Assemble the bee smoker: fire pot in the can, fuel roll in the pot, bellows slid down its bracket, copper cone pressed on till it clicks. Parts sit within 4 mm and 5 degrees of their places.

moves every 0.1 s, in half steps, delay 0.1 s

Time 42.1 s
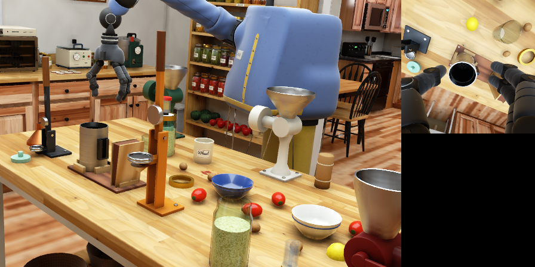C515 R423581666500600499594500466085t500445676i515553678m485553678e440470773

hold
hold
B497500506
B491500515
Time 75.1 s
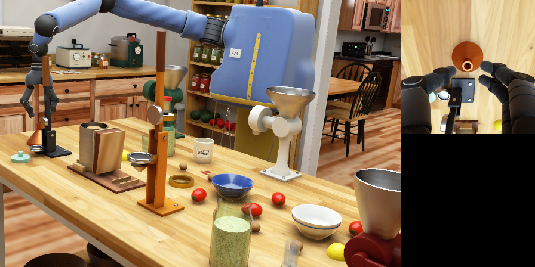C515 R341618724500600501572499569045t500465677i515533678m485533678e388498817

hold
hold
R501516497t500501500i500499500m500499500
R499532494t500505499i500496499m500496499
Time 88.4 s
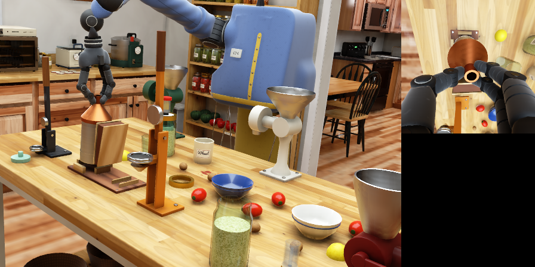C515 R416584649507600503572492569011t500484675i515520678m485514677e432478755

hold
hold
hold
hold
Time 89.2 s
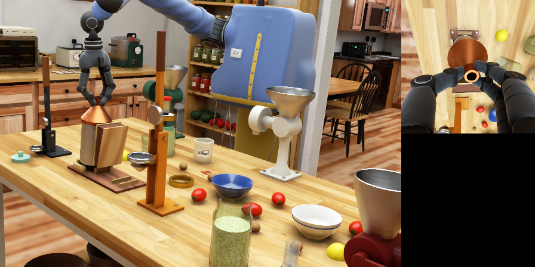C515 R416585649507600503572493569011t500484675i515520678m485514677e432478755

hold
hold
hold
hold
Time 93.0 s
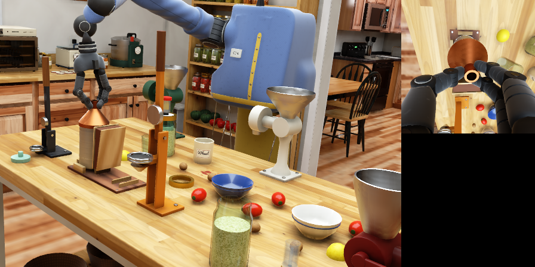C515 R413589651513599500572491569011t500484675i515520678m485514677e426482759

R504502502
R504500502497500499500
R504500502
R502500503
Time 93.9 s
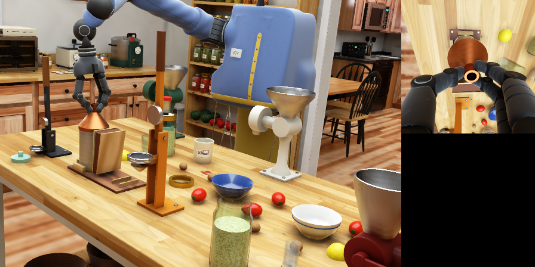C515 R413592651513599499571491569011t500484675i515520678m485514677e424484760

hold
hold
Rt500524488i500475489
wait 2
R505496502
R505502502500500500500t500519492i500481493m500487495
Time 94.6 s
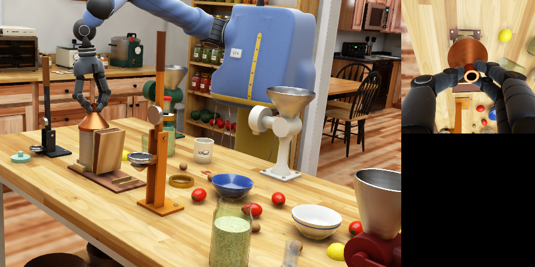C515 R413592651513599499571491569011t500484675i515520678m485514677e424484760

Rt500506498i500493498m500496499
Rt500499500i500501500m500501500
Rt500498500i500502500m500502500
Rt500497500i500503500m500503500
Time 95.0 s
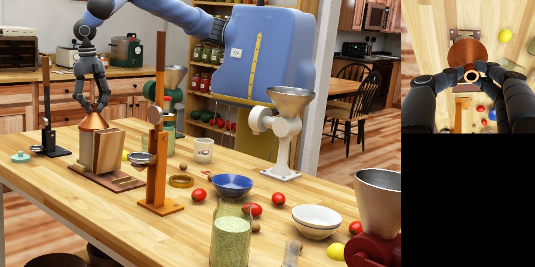C515 R413592651513599499571491569014t500482676i515522678m485515677e424484760

Rt500496500i500503500m500505500
Rt500491500i500507499m500512500
Ri500506500
Ri500502500m500507501
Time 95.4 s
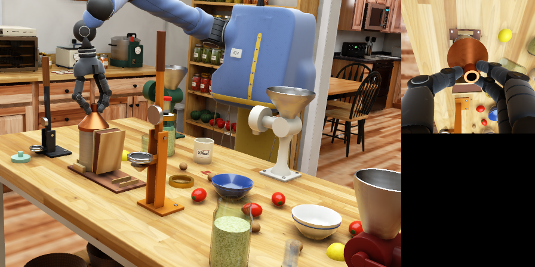C515 R413592651513599499571491569027t500475676i515527678m485523677e424484760

Rt500498501
R503494501t500498501i500499500m500501501
R503480501m500501500
R504462500t500497500i500502500m500503500
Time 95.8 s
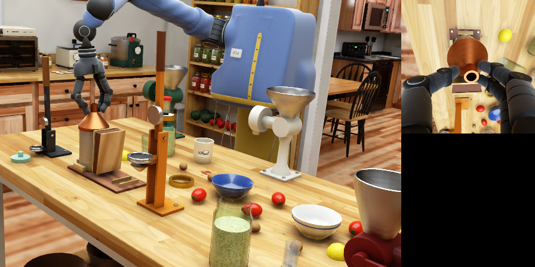C515 R413592651513599499571491569034t500471677i515528678m485528678e424483760

R505440502501500502500
R505422502501500506500t500497500i500504500m500503500
R505408502501500511500t500497500i500504500m500503500
R505406502502500512500t500496500i500504500m500503500
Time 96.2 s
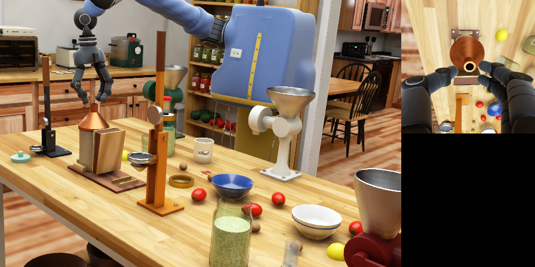C515 R413577651510600499572493569040t500468677i515531678m485531678e429474761

R505418502502500512500t500496500i500504500m500504500e547450482
R504434500502500512500e551448485
R504454500502500508500e540468486
R503474501500500504500
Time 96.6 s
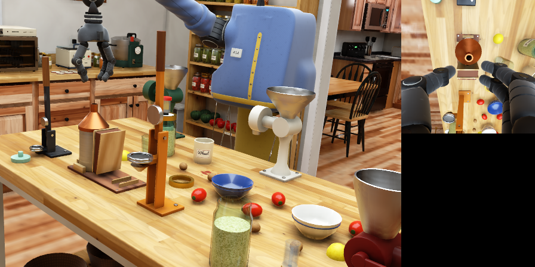C515 R413561651501600500572499569049t500464677i515535678m485535678e437462760

R503490501
hold
hold
hold
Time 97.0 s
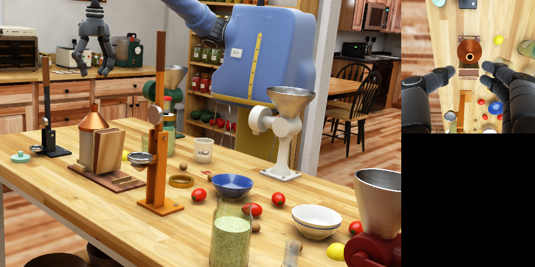C515 R413559651500600500572500569049t500463677i515535678m485535678e438461760

hold
hold
R504496502
hold
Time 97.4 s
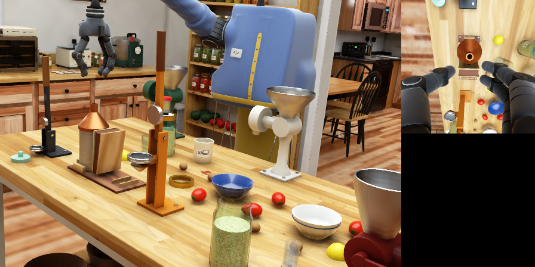C515 R413559651500600500572500569049t500463677i515535678m485535678e438461760

hold
hold
hold
hold
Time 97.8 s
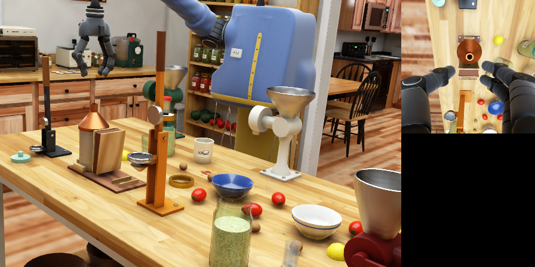C515 R413559651500600500572500569049t500463677i515535678m485535678e438461760

hold
hold
hold
hold
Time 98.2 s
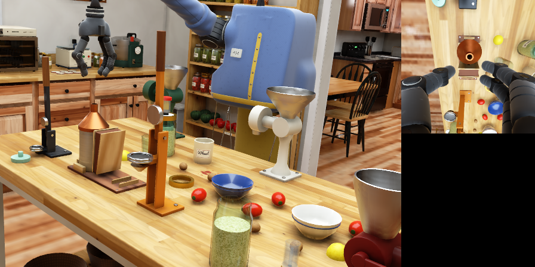C515 R413559651500600500572500569049t500463677i515535678m485535678e438461760

done
